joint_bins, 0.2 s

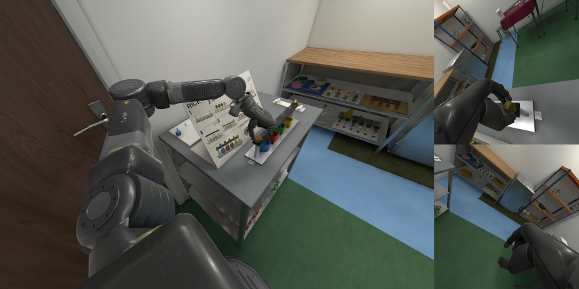R joints 139 71 -102 103 -90 83 -148, 473 -370 323, 1 0 -100, 100 0 1, 12, tips 14 28 125, 15 66 126, 6 43 74, -10 41 66, -22 39 60. L joints 114 73 -109 104 111 -53 -29, 476 305 127, 1 0 -100, -60 80 0, 24, tips 16 -27 125, 24 -66 125, 6 -67 125, -10 -42 60, -22 -40 54. Torso joints 230. Base. Head 50 41. Camera 95 65 520, 42 58 -70, 76 -64 -8

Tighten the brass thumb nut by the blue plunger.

128 128 128 128 128 128 128 31 128 128 128 128 128 128 128 128 128 128 128 128 128 128 128 128 127 129 127 130 126 125 62 131 130 129 128 128 128 128 128 128 128 128 128 128 128 127 128 128 128 128 128 128
